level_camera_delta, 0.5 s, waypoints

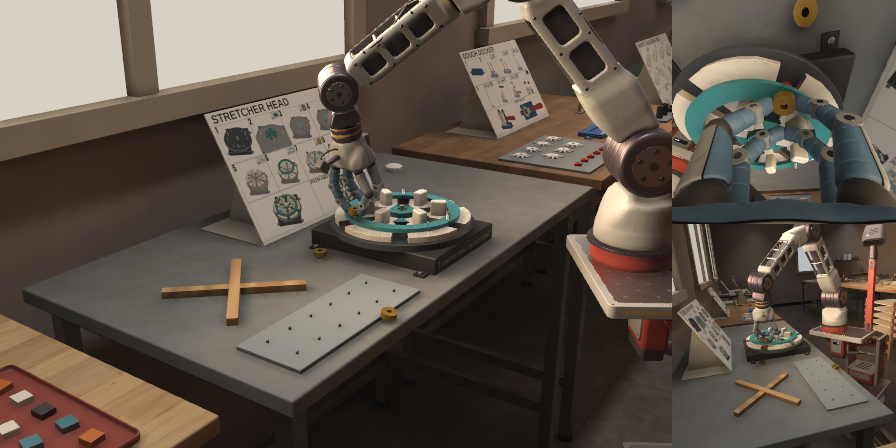R 40 487 1471, 16 97 18, -73 0 69, 20, tips 18 -18 146, 18 19 146, -18 5 141, -18 -5 141. Base. Camera 584, -1 34 94, 100 2 0

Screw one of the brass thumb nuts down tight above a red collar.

R504499485499630500485t500528486i500462479m500478487r500522487 B500500500
